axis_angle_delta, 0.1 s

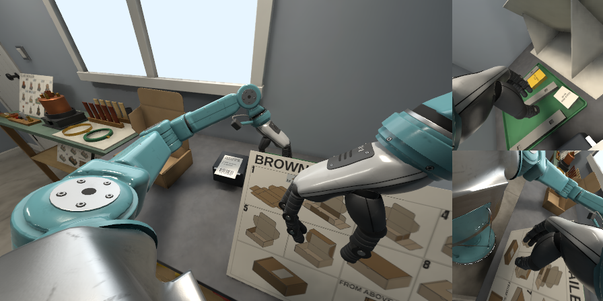R 337 62 1037, -7 -28 -96, -25 93 -26, 40, tips 15 20 125, 21 74 126, 4 75 125. L 537 277 929, -1 0 -100, -46 89 0, 33, tips 15 -23 125, 22 -71 126, 4 -71 125. Base. Head 51 35. Camera 179 69 1250, 51 64 -58, 78 -62 0

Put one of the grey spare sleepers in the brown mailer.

right position: 0.0 0.0 0.0; rotation: 0.63 0.76 -0.19 0.1; gripper: 4.0; thumb: 0.0 0.0 0.0; index: 0.0 0.1 0.0; middle: 0.0 0.1 0.0
left position: 4.6 -2.5 -1.2; rotation: 0.02 -0.24 -0.97 2.7; gripper: 3.4; thumb: 0.0 0.0 0.0; index: 0.0 0.0 0.0; middle: 0.0 0.0 0.0
head: -0.2 0.0
